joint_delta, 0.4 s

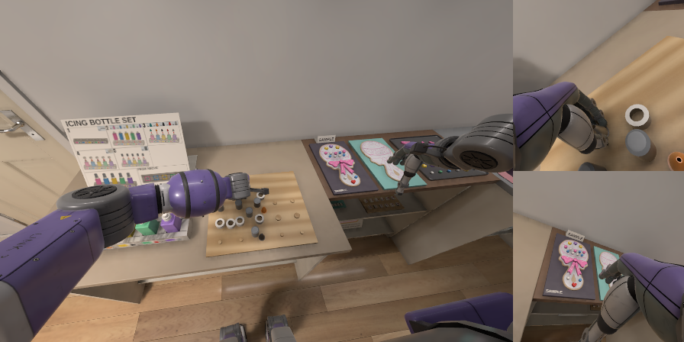R joints 110 104 -111 127 50 -64 62, 332 -450 1062, 0 0 -100, 88 -48 0, 96, tips 15 -12 123, 21 106 124, 4 106 125, -13 107 122. L joints 67 14 -98 79 23 -61 84, 481 -27 843, 0 0 -100, -100 8 0, 12, tips 15 -34 125, 24 -60 126, 6 -61 125, -10 -40 64. Torso joints 536. Base. Camera 85 -12 1429, 65 -10 -75, -15 -99 0

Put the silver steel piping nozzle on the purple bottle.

R500500500501500499501500t500500500 L530544520590525448488488t501489497i499506498m500505498r500500496
